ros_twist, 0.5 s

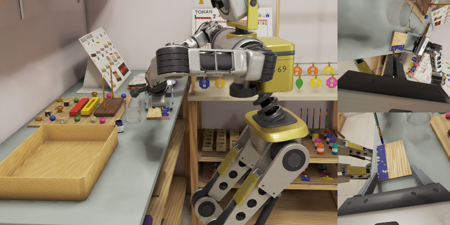R 300 -301 17, 13 73 -67, 98 -18 0, 89. L 316 -104 98, -14 -75 -64, -11 -63 77, 5. Base. Camera 506 1539 591, -13 -94 -31, -99 14 -4

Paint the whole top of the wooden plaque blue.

right_twist: {linear: {x: 0.000, y: 0.000, z: 0.000}, angular: {x: 0.00, y: 0.00, z: 0.00}}
right_gripper: {position: 0.079}
left_twist: {linear: {x: -0.025, y: -0.193, z: -0.008}, angular: {x: 0.00, y: 0.00, z: 0.00}}
left_gripper: {position: 0.000}
cmd_vel: {linear: {x: 0.000, y: 0.000}, angular: {z: 0.000}}
